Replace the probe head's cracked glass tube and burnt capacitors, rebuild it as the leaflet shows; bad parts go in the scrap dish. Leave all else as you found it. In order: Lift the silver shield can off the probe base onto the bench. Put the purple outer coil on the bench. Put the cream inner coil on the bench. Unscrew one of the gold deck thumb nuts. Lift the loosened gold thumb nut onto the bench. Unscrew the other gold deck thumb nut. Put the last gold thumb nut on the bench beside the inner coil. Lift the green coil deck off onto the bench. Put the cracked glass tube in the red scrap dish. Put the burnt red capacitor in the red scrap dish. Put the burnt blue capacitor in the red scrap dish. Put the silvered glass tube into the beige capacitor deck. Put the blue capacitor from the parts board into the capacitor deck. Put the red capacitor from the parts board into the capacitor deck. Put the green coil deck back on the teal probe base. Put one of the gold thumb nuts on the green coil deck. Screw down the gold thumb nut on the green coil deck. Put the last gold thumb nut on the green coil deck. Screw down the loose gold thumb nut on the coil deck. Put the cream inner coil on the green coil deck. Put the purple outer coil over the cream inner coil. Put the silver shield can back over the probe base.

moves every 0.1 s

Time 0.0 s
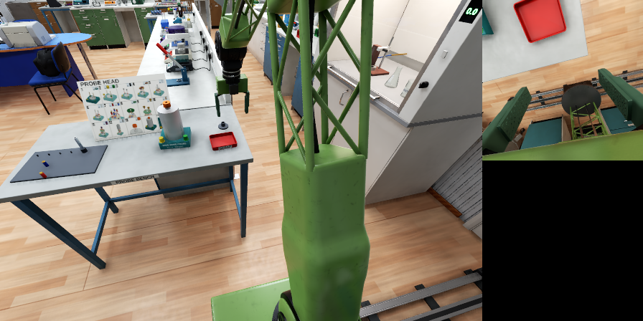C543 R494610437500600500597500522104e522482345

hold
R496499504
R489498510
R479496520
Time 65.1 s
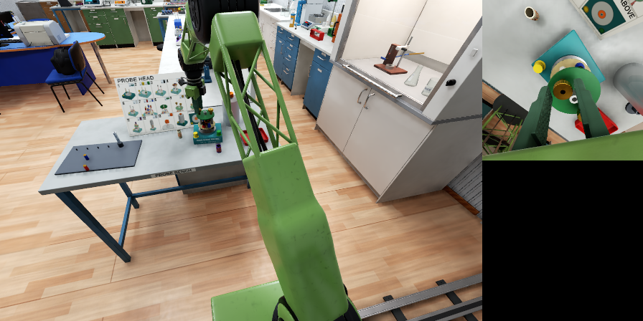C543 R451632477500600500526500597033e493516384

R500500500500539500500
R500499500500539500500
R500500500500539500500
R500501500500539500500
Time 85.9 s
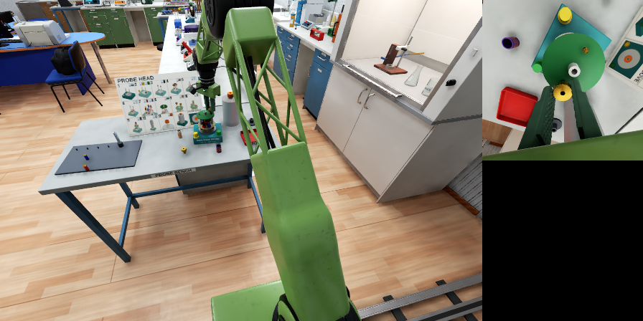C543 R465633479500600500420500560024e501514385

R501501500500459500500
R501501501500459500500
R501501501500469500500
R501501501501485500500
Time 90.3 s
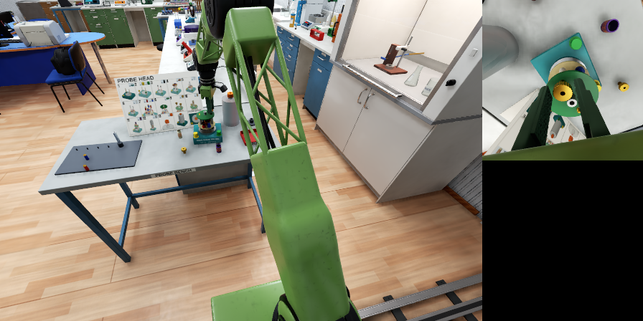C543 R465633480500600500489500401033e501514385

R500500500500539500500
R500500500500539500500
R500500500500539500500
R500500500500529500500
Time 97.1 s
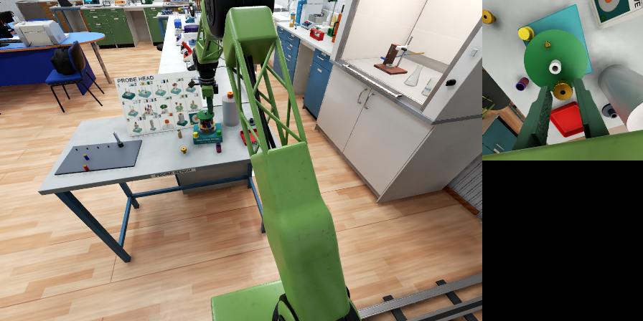C543 R465633479500600500496500600032e501513385

R500500500500539500500
R500500500500539500500
R500500500500540500500
R500500500500540500500
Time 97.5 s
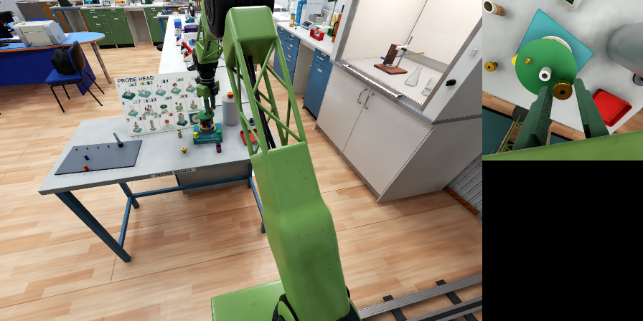C543 R465633479500600500560500580032e501513385

R500501500500539500500
R500500500500539500500
R500500500500539500500
R500500500500539500500
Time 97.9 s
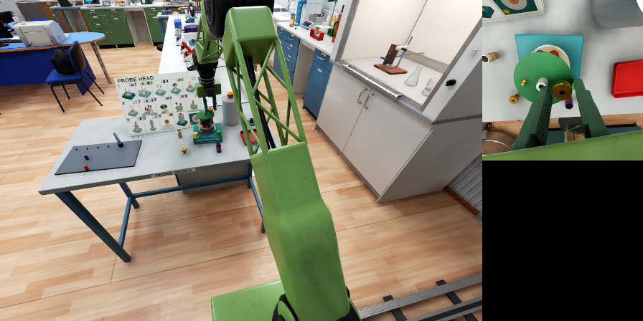C543 R465633479500600500595500532032e501513385

R500500500500539500500
R500500500500539500500
R500500500500539500500
R500500500500539500500
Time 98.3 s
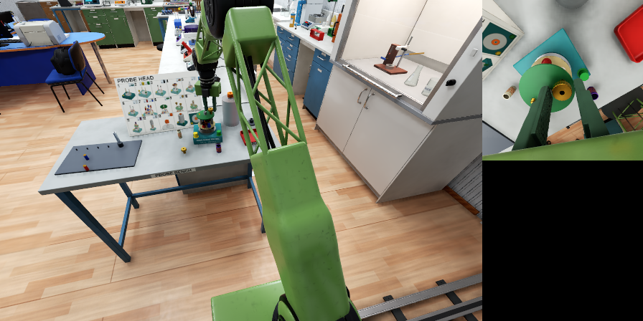C543 R465633479500600500598500480032e501513385

R500500500500539500500
R500500500500539500500
R500500500500539500500
R500500500500539500500
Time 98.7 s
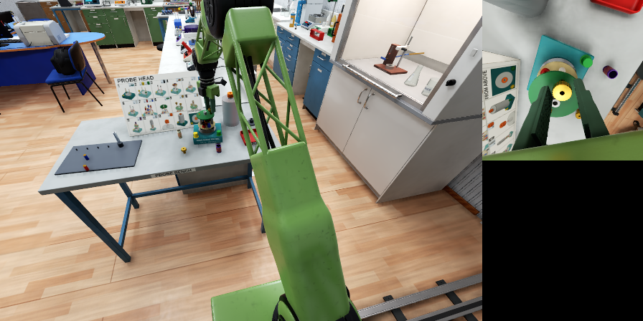C543 R465633479501600500564500423032e501513385

R500500500500539500500
R500500500500539500500
R500500500500539500500
R500500500500539500500
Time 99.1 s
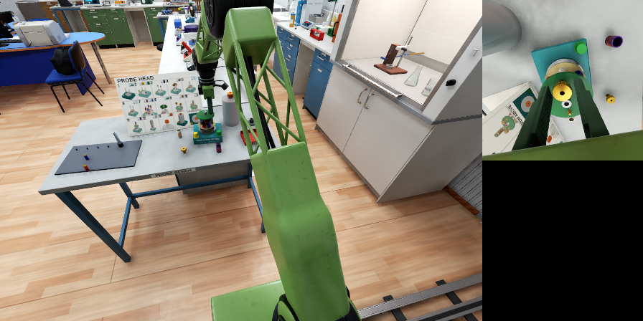C543 R465633479500600500516500401032e501514385

R500500500500539500500
R500500500501539500500
R500500500501539500500
R500500500500539500500
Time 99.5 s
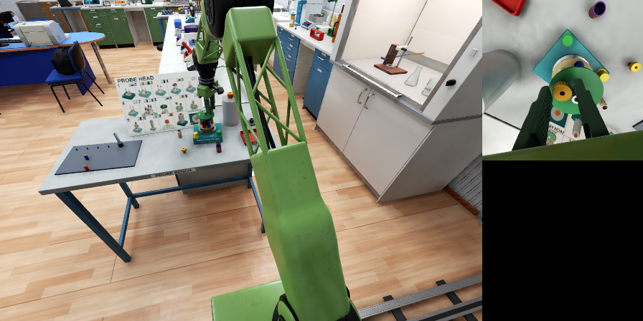C543 R465633479500600500451500413032e501513385

R500500501500538500500
R500500500500526500500
R500499500500510500500
R500499500
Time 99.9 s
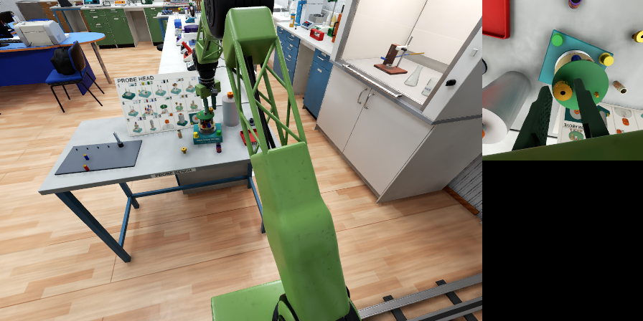C543 R465633479500600500426500432032e501513385

hold
R500500500500500500485
hold
hold
hold
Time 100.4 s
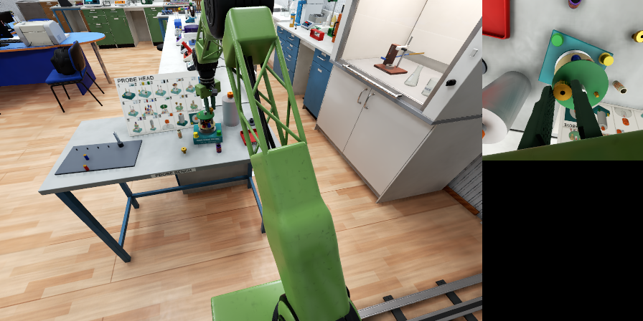C543 R465633479500600500426500432024e501513385

R500500500500493500500
R500500500500478500500
R500500500500466500504
R500500500500461500500
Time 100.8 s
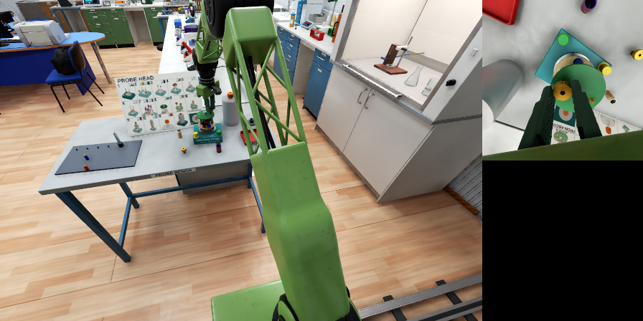C543 R465633479500600500450500414024e501513385

R500500500500461500500
R500500500500461500500
R500500500500461500500
R500500500500461500500
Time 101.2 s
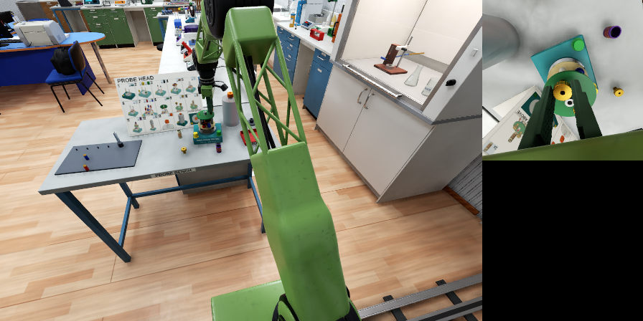C543 R465633479500600500508500400024e501513385

R500500500500461500500
R500500500500461500500
R500500500500461500500
R500500500500460500500
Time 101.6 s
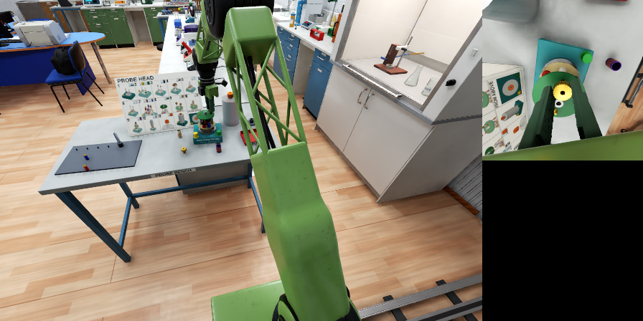C543 R465633479500600500563500422024e501513385

R500500500500460500500
R500500500500461500500
R500500500500461500500
R500500500500461500500
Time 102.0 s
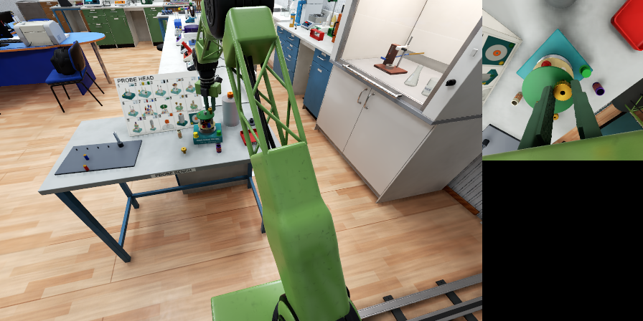C543 R465633480500600500596500472024e501513385

R500500500500461500500
R500500500500461500500
R500500500500461500500
R500500500500461500500
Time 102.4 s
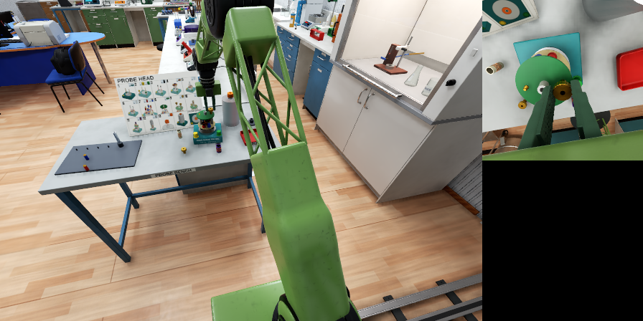C543 R465633480500600500595500531024e501513385

R501500500500461500500
R501500500500461500500
R500500500500461500500
R500500500500460500500
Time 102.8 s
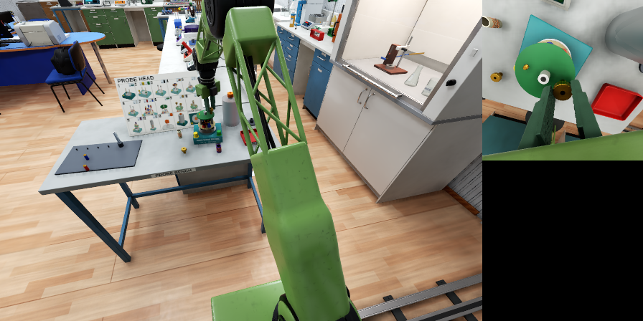C543 R465633480500600500561500580024e501513385

R500500500500460500500
R501500500500461500500
R501500500500461500500
R501500500500461500500
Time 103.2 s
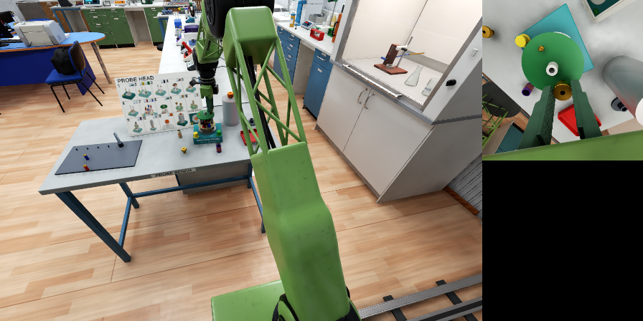C543 R465633479500600500512500599024e501513385

R501500500500461500500
R501500500500461500500
R501500500500461500500
R501500500501461500500
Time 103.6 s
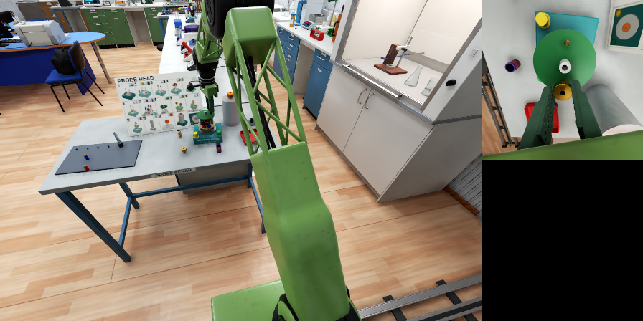C543 R465633479500600500447500585024e501513385

R501501500501461500500
R501501500500461500500
R501501500500461500500
R501501500500460500500
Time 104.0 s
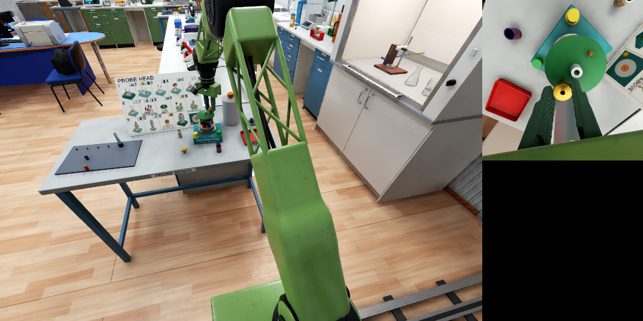C543 R465633479500600500408500540024e501513385

R501501500500462500500
R501501500500476500500
hold
hold
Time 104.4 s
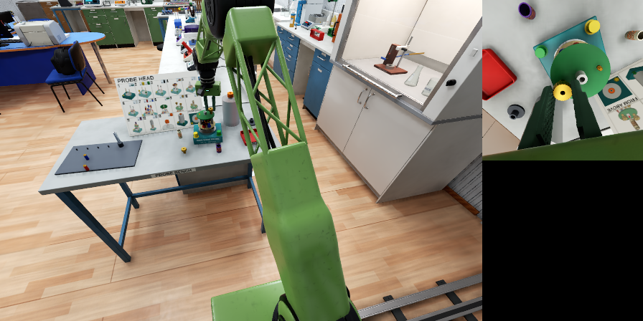C543 R465633479500600500400500504024e501513385

R500500500500500500500
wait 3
R500500500500500500510
R500500500500500500508
hold
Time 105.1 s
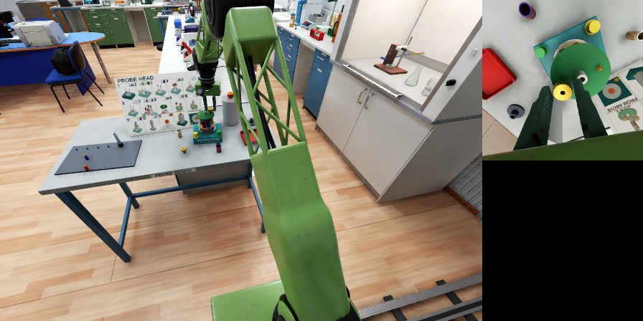C543 R465633479500600500400500503034e501513385

hold
R500500500500501500500
R501500500500512500500
R501500500500527500500
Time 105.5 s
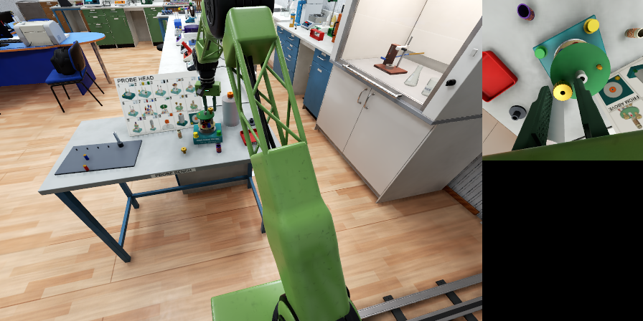C543 R465633479500600500401500511032e501513385

R501501500500536500500
R500501500500538500500
R500500500500539500500
R500500500500539500500
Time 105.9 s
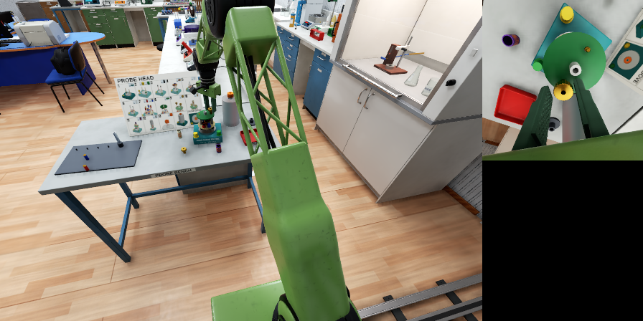C543 R465633479500600500423500563032e501513385

R500500500500539500500
R500500500500539500500
R500500500500539500500
R500500500500539500500
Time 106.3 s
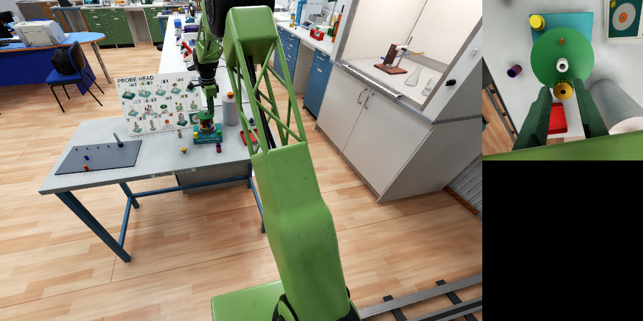C543 R465633479500600500472500596032e501513385

R500500500500539500500
R500500500500539500500
R500500500499539500500
R500500500499539500500
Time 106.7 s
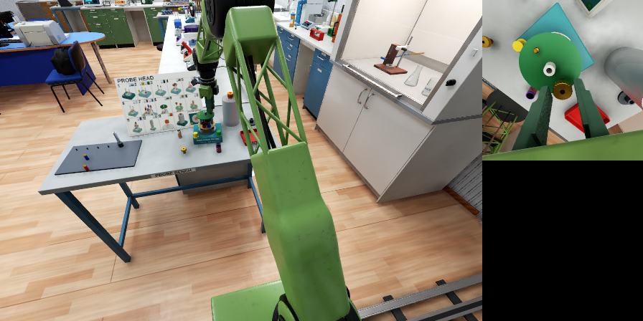C543 R465633479500600500531500595032e501513385

R500500500500539500500
R500500500500539500500
R500500500500539500500
R500500501500539500500
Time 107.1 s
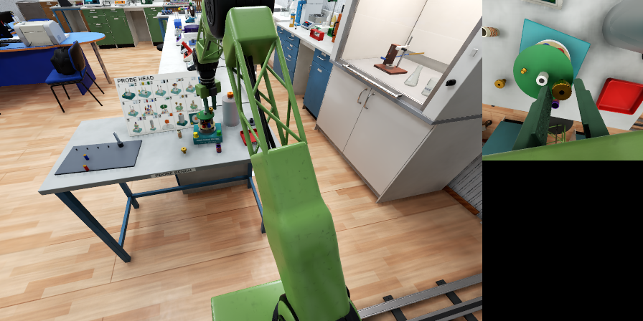C543 R465633479500600500575500566032e501513385

R500500500500539500500
R500500500500540500500
R500500500500540500500
R500500500500539500500
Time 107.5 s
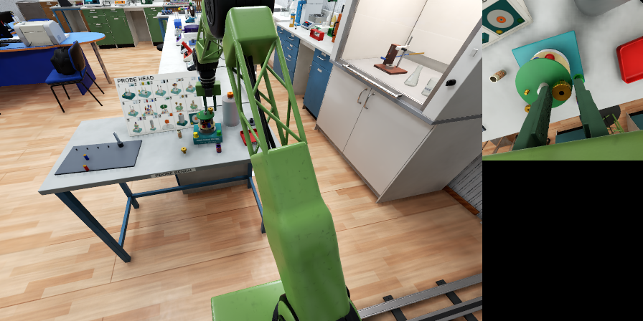C543 R465633479500600500600500504032e501513385

R500500500500539500500
R500500500500539500500
R500500500500539500500
R500500500500539500500
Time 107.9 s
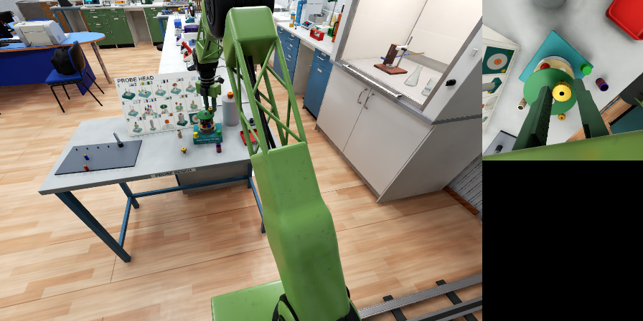C543 R465633479500600500584500446032e501513385

R500500500500539500500
R500500500500539500500
R500500500500539500500
R500500500500539500500
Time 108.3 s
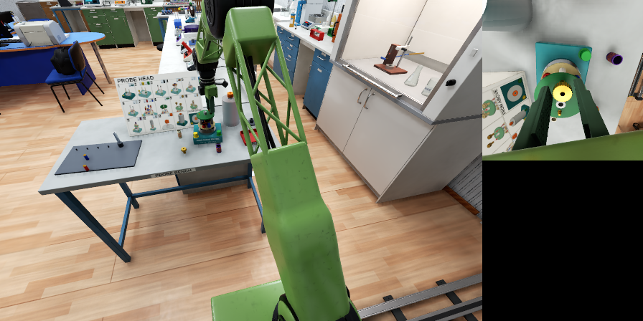C543 R465633479500600500539500408032e501513385

R500500500500539500500
R500500500500539500500
R500500500500539500500
R500500500500539500500
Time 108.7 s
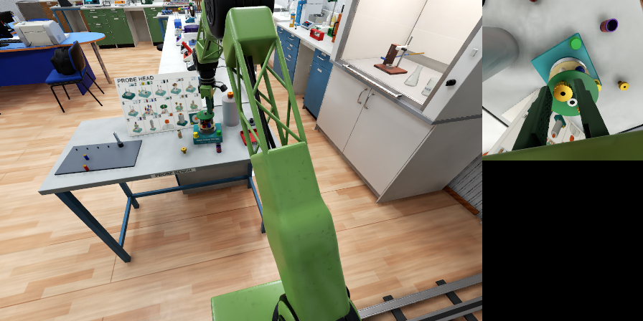C543 R465633479500600500480500402032e501513385

R500500500500539500500
R500500500500539500500
R500500500500534500500
R500500500500519500500
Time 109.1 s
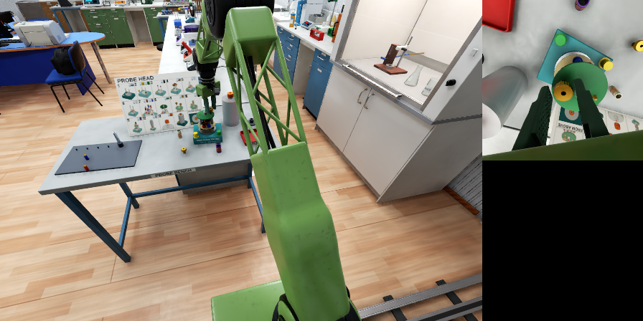C543 R465633479500600500430500428032e501513385

R500499500500506500500
hold
hold
R500500500500500500486
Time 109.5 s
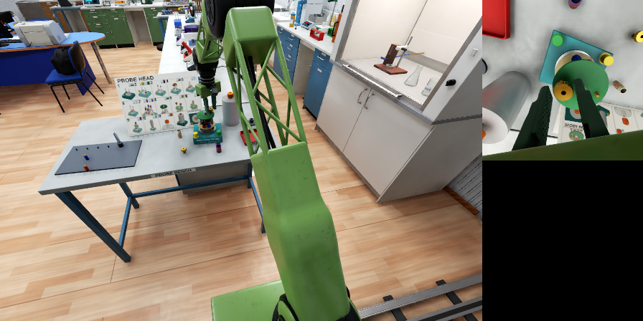C543 R465633479500600500426500432032e501513385

hold
hold
hold
hold
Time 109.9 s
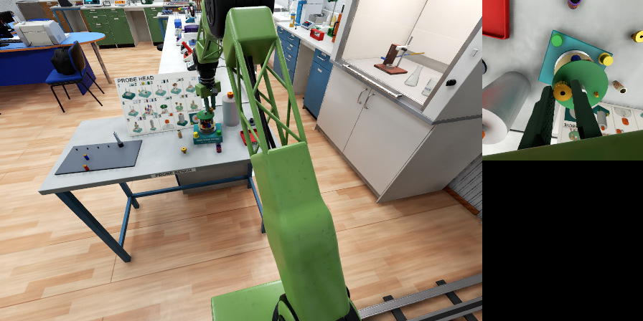C543 R465633479500600500426500432024e501513385

R500499500500499500493
R500499500500494500504
R501499500500480500500
R501499500500467500500
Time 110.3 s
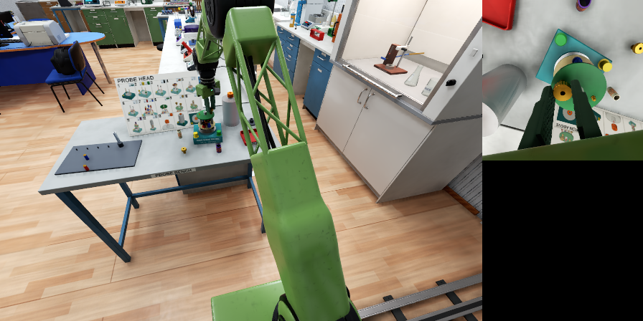C543 R465633479500600500442500418024e501513385

R501499500500462500500
R500499500500461500500
R500499500500460500500
R500499500500460500500
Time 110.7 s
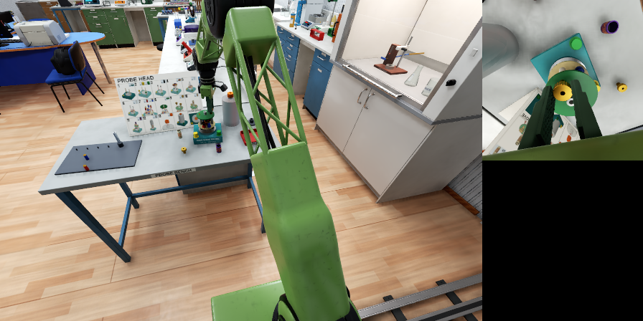C543 R465633479500600500491500400024e501513385

R501499500500461500500
R501499500500461500500
R500499500500461500500
R500500500500461500500
